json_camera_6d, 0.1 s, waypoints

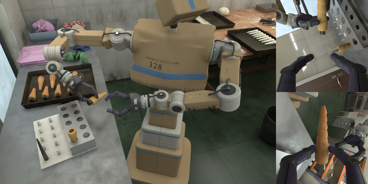R -217 33 1025, 77 63 10, 56 -60 -58, 25, tips 0 -21 146, 0 20 146. L -130 57 936, -99 9 9, 11 93 35, 37, tips 0 27 146, 0 -27 146. Base. Camera 863, 0 -77 -63
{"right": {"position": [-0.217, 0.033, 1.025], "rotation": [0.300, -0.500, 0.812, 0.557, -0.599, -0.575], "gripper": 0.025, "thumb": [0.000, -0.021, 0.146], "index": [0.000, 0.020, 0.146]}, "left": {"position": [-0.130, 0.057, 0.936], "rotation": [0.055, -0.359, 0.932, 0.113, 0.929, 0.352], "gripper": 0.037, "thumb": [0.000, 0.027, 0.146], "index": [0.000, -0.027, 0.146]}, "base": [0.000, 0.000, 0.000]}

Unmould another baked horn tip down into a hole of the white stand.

{"right": {"position": [-0.178, 0.043, 0.974], "rotation": [0.094, -0.456, 0.885, 0.478, -0.759, -0.442], "gripper": 0.010, "thumb": [0.000, -0.016, 0.144], "index": [0.000, 0.013, 0.144]}, "left": {"position": [-0.130, 0.057, 0.936], "rotation": [0.057, -0.365, 0.929, 0.114, 0.927, 0.357], "gripper": 0.038, "thumb": [0.000, 0.027, 0.146], "index": [0.000, -0.028, 0.147]}, "base": [0.000, 0.000, 0.000]}
